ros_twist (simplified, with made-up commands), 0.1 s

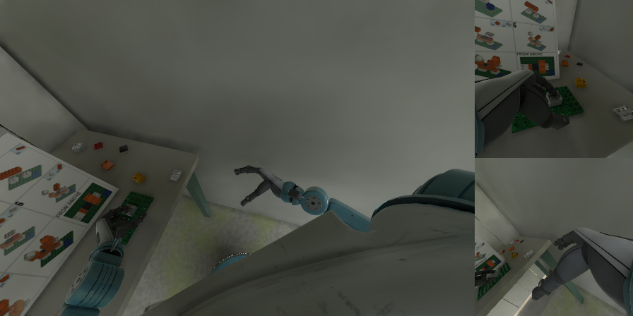R 352 -140 77, 24 91 -33, 96 -27 -5, 96, tips 15 -12 123, 21 106 124, 4 106 125. L 434 211 34, 56 -48 -68, -65 -76 0, 34, tips 16 -13 125, 21 -79 125, 6 -43 74. Base. Camera 148 -32 559, 53 -25 -81, -43 -90 0

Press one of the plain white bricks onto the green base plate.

right_twist: {linear: {x: 0.000, y: 0.000, z: 0.000}, angular: {x: 0.00, y: 0.00, z: 0.00}}
right_gripper: {position: 0.096}
right_thumb: {thumb_x: 0.000, thumb_y: 0.000, thumb_z: 0.000}
right_index: {index_x: 0.000, index_y: 0.000, index_z: 0.000}
right_middle: {middle_x: 0.000, middle_y: 0.000, middle_z: 0.000}
left_twist: {linear: {x: 0.009, y: -0.003, z: 0.057}, angular: {x: 0.07, y: -0.18, z: -0.01}}
left_gripper: {position: 0.035}
left_thumb: {thumb_x: 0.000, thumb_y: 0.000, thumb_z: 0.000}
left_index: {index_x: -0.010, index_y: -0.003, index_z: 0.007}
left_middle: {middle_x: 0.000, middle_y: 0.000, middle_z: 0.000}
cmd_vel: {linear: {x: 0.000, y: 0.000}, angular: {z: 0.00}}
